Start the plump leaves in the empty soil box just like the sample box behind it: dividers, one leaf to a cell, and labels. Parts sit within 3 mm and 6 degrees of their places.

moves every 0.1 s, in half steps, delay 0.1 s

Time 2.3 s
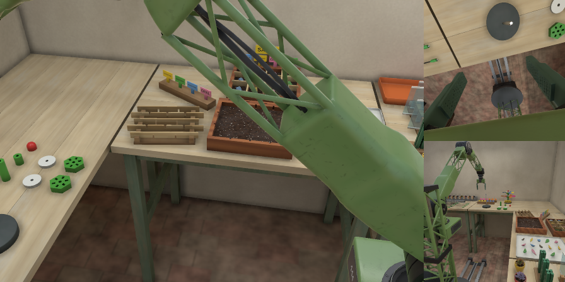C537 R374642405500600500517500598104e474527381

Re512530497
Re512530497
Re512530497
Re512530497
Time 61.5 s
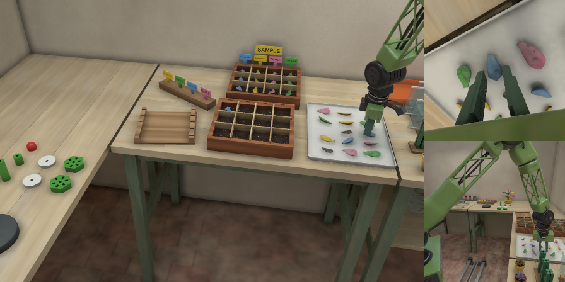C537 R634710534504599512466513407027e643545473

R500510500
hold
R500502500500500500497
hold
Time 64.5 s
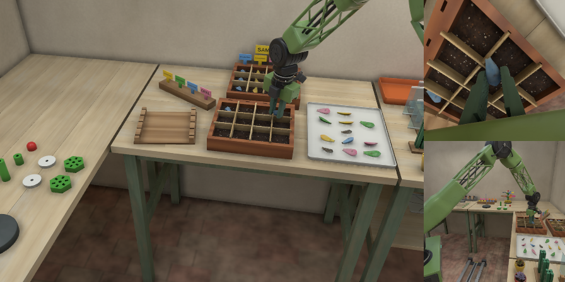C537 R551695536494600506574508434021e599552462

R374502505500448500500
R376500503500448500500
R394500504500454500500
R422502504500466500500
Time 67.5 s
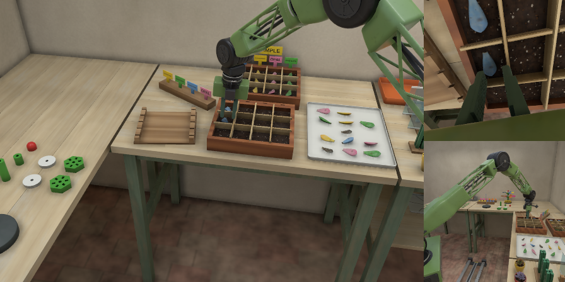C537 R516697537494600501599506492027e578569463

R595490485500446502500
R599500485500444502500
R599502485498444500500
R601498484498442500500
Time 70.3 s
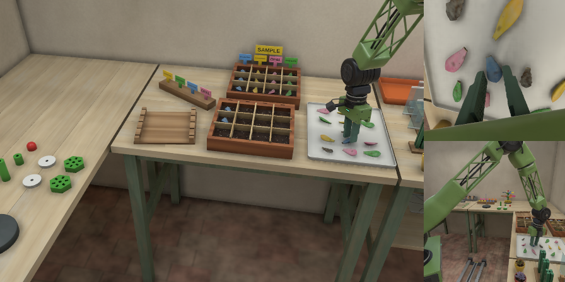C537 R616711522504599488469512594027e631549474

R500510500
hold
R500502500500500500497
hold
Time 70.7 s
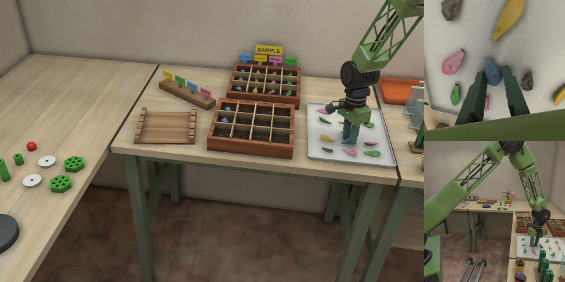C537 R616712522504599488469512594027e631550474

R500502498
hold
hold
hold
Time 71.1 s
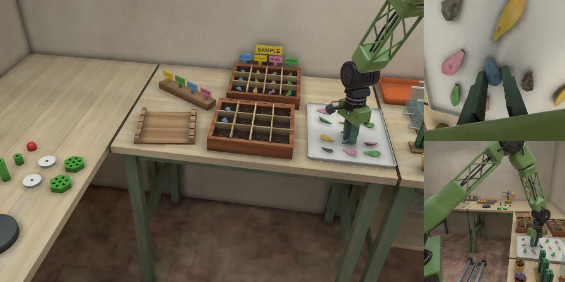C537 R616713522504599488469512594024e631550474

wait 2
R500502500500500500497
hold
R500490500
R500468500
R490438499500506500500
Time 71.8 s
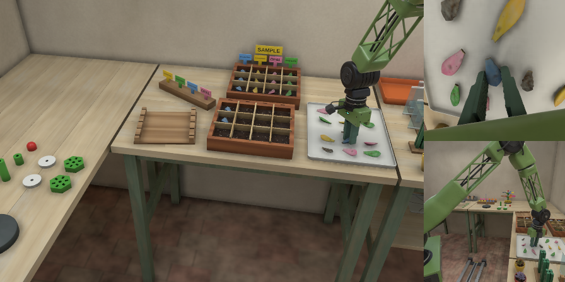C537 R616712522504599488469512594022e631549474

R474414499500514500500
R448422499500528500500
R418458497500544500500
R400490499500554500500
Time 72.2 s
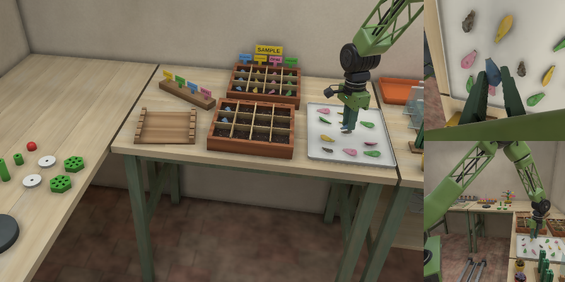C537 R611697522502599489479512597022e631540465

R396498498502556500500
R398500496502556500500
R396502498502556500500
R396502498502556500500
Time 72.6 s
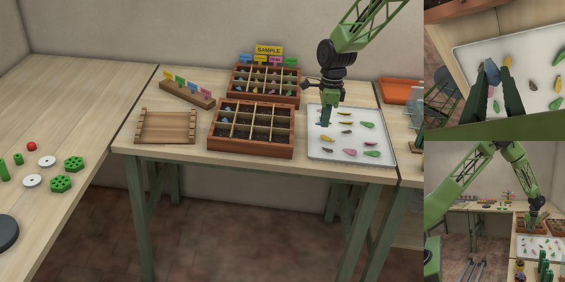C537 R589695521498599489520511597022e619542462

R396500498502556500500
R398500498502556500500
R398500498502556500500
R398500498502556500500
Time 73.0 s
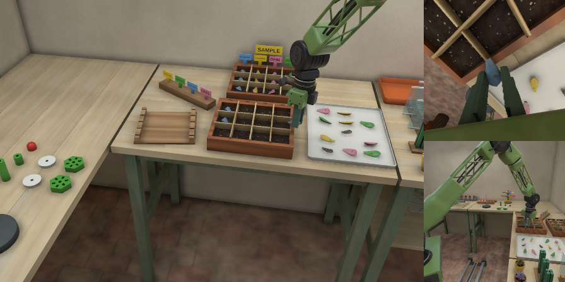C537 R567695521495600492558509581022e607545460

R398502498502558500500
R398500498502558500500
R398500498500556500500
R398500498500556500500
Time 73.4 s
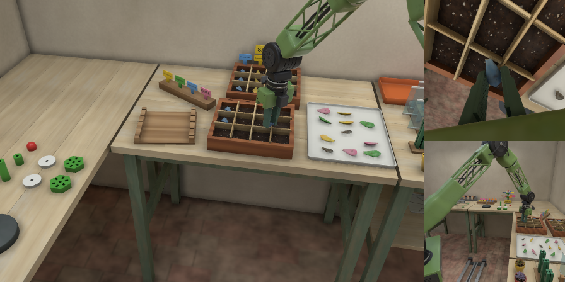C537 R545695521493600496586508550022e595550457

R400502499500556500500
R402498499502556498500
R404502501502554498500
R416500497500546500500
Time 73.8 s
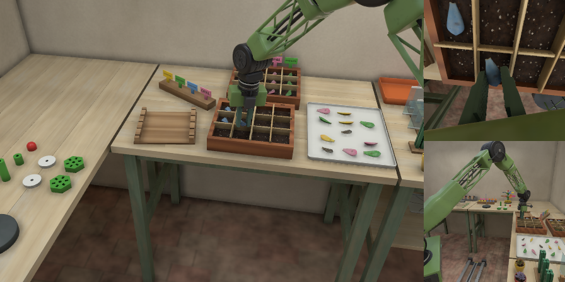C537 R523695520493600499599507511022e583556454

R438500499500536500500
R462500500500522500500
hold
hold
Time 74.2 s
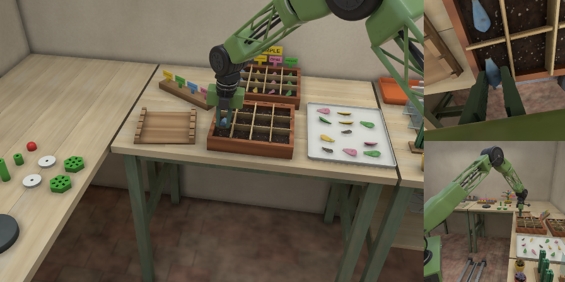C537 R509695520494600501599506484022e575561453

hold
hold
R500514500
R500530500
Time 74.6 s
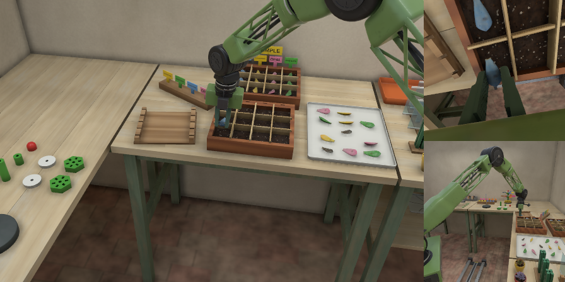C537 R509695520494600501598506484022e575561453

R500538500
R502534500
R500526500
R500518500
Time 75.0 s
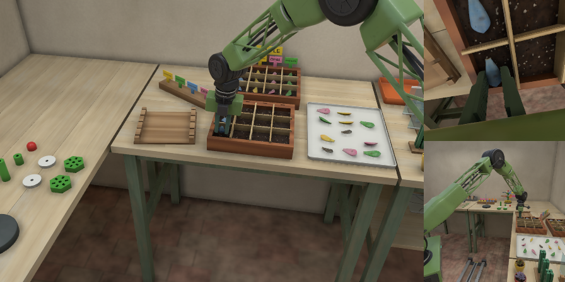C537 R509702520494600501598506484022e573565455

R500510500
R500506500
hold
hold
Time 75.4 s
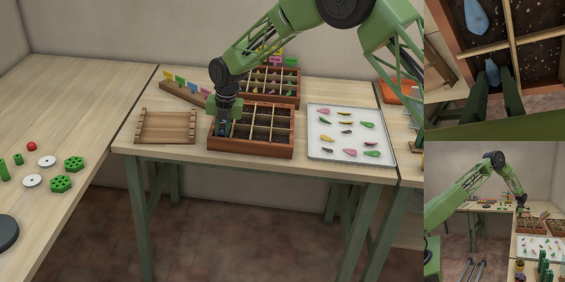C537 R509705520494600501598506484022e572566455

R500500500
hold
R500500500500500500505
hold
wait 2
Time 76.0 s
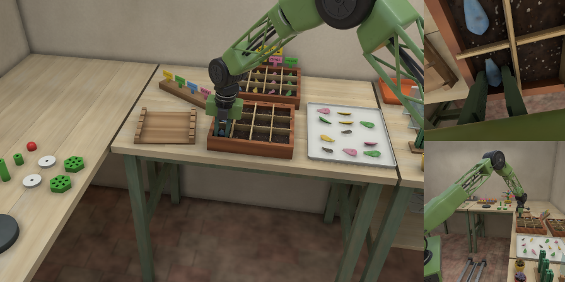C537 R509705520494600501598506484026e572566455

hold
hold
R500480500
R506460502500498500500
R532450510500490500500
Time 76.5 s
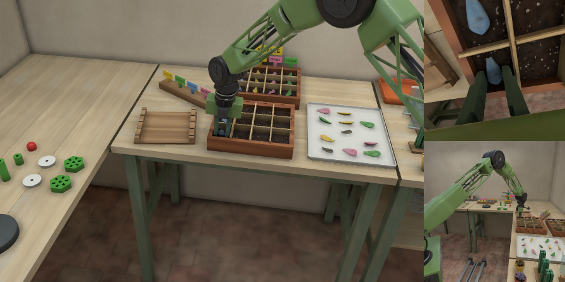C537 R509703520494600501598506484027e573565455

R559456523500480502495
R588472535500470502500
R606490540500464502500
R612500542500462502500
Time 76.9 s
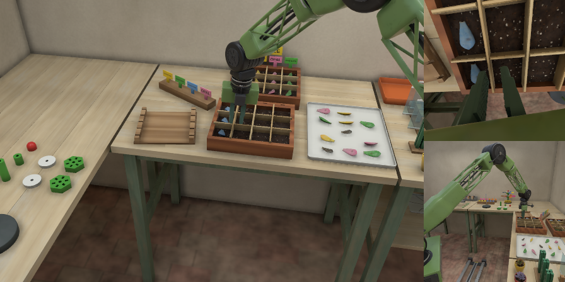C537 R523695525493600500600507501022e582558456

R612500542500462502500
R612500542500462500500
R614500542500462500500
R614500542500462500500
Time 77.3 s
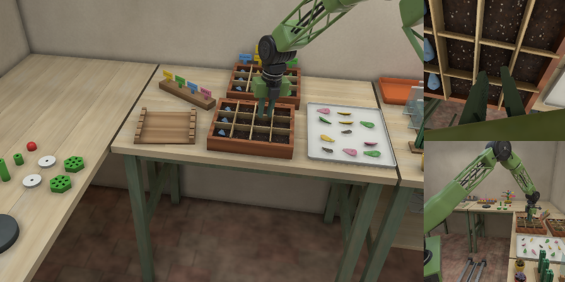C537 R547695535492600498595509529022e596554463

R614500540498462502500
R612500542498462502500
R612500542500462500500
R612500542500462500500
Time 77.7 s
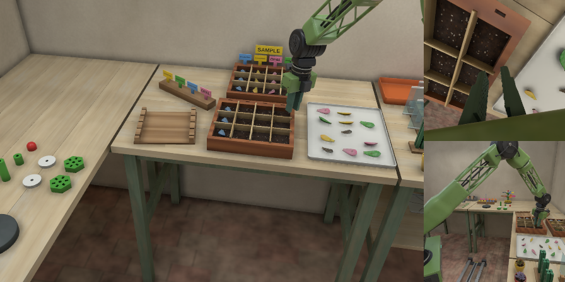C537 R572695544491599494583510554022e611553470

R614500542498460500500
R614500542498460500500
R612500542500462500500
R614500540500462500500
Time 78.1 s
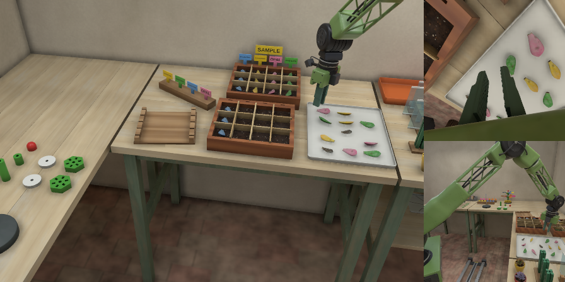C537 R596695553493599491564511576022e626554476

R612504540498462500500
R602518538498466500500
R586536533498470500500
R555546521500482500500
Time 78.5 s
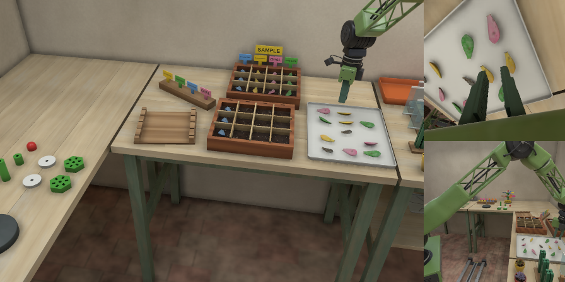C537 R619697561495599489542513590022e639557483

R524544509500492500500
R504528500
hold
hold
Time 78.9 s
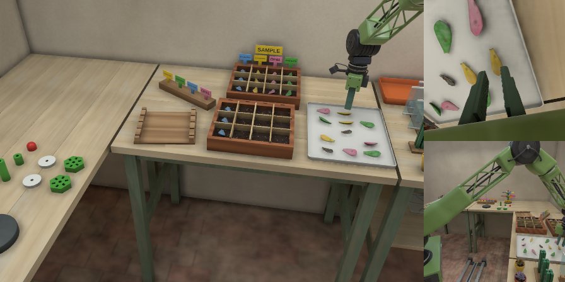C537 R624705563495599488536513593022e643563488

hold
R500518502
R500534502
R500538502
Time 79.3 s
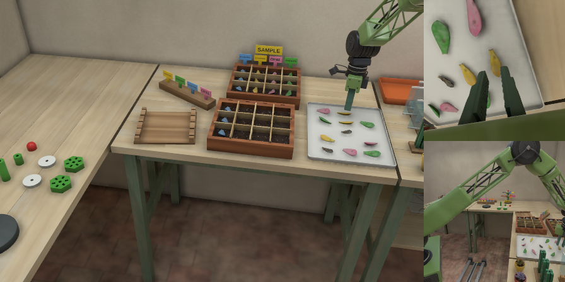C537 R624707563495599488536513592022e643563489

R500528500
R500518500
R500512500
hold
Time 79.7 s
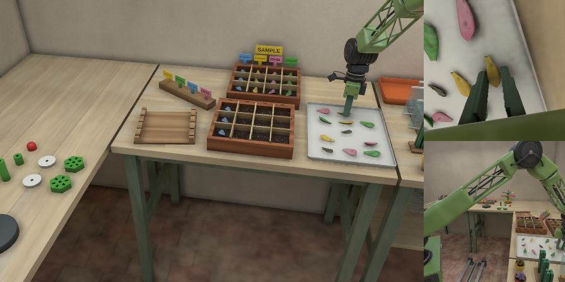C537 R624713564495599488536513592021e642567492

hold
R500502500500500500497
hold
hold
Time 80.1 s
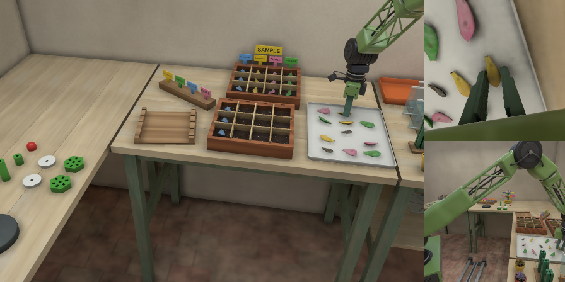C537 R624713564495599488536512593019e642567492

hold
hold
hold
R500502500500500500497
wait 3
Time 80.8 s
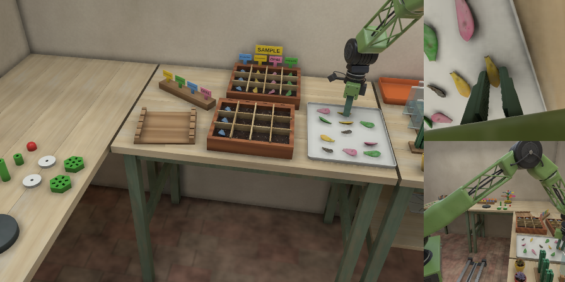C537 R624713564496599488536512593018e642567492

R500488498
R500466498
R488436499500504500500
R468414498500514500500
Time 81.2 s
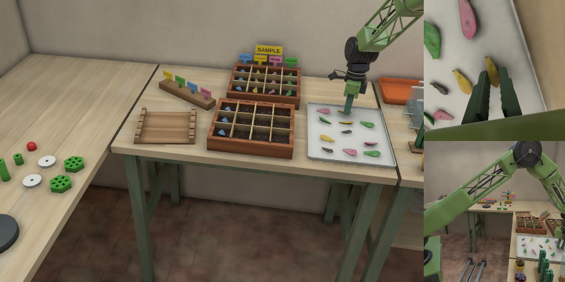C537 R624708563495599488536513592017e642563489

R436422492500526500500
R402456489502540498500
R376490489502550498500
R369500487502554498500
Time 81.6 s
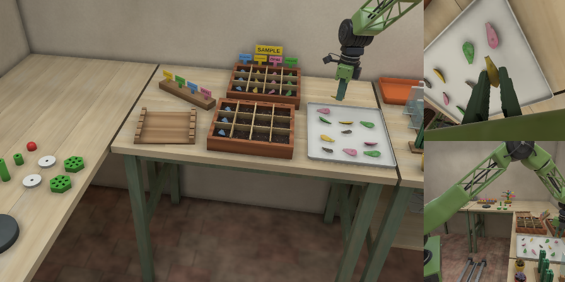C537 R611695562494599490553512584017e636558483

R373500487502554498500
R371500487502554500500
R371502487502556500500
R373500487502556498500
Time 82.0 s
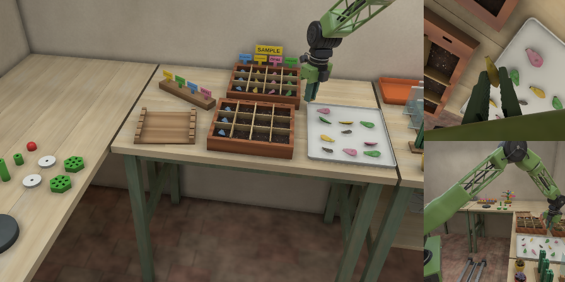C537 R583695559492600495582509557017e620559479

R373500487500554498500
R373500487500554498500
R373502487500554498500
R375500487502552498500
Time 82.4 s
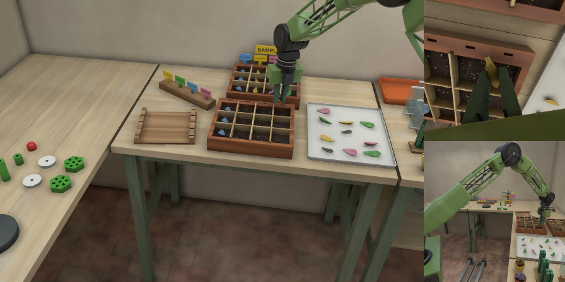C537 R556695556493600498598507520017e604563475

R392500488502546500500
R422502490500534500500
R454500495500520500500
R480498499
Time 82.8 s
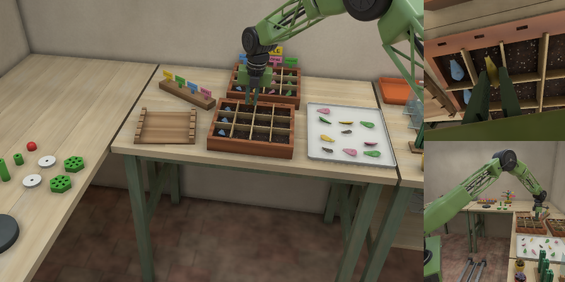C537 R533696553494600501599506487017e590569472

hold
hold
hold
R500516500500502500500
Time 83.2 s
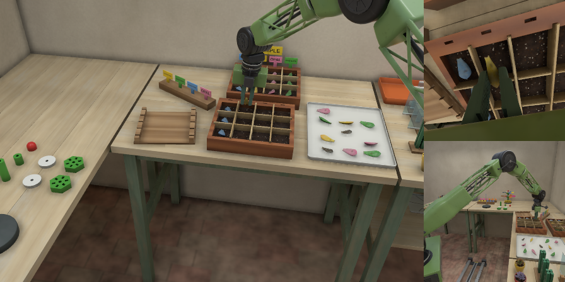C537 R531695553494600501598506484017e589570472

R500530500500504500500
R500540500
R502536500
R500528500
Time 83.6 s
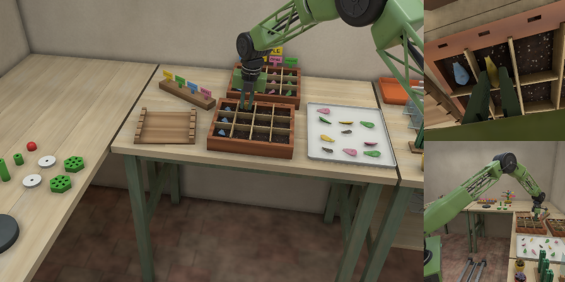C537 R531701553494600501598506482017e587573473

R500518500
R500510500
R500506500
hold
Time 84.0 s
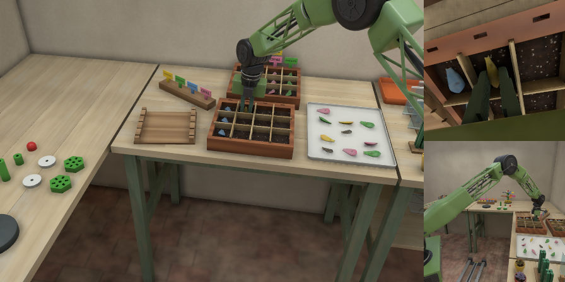C537 R531705553494600501598506482017e587575474

R500500500
hold
hold
R500500500500500500506
hold
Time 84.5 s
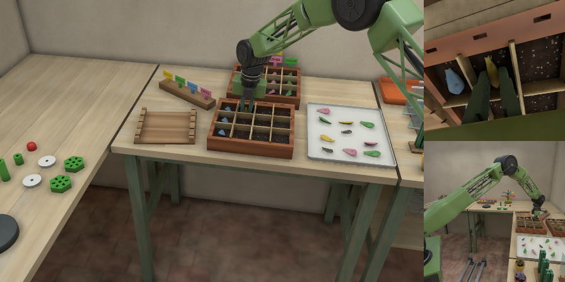C537 R531705553494600501598506482017e587575474

hold
hold
hold
hold
R500480500
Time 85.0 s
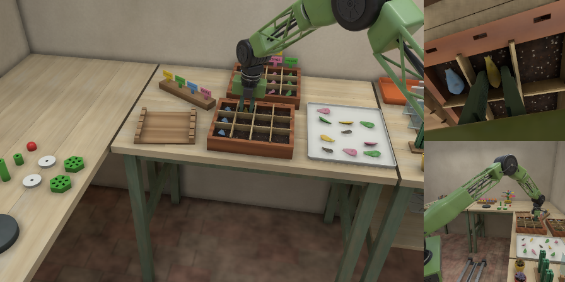C537 R531705553494600501598506482023e587575474

R504458500500498500500
R530448498500486502500
R560454497500472502500
R590472497500458502500
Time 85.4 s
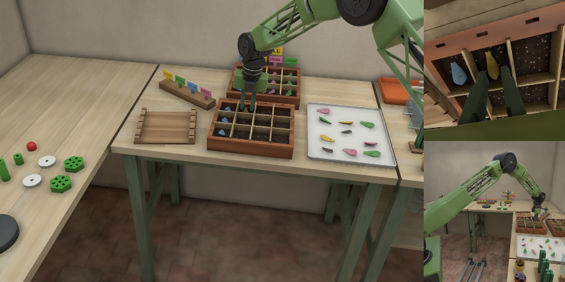C537 R533699553494600501599507486023e589570473

R605488494500448502500
R612500494498446502500
R610498494498446502500
R610500494500446500500
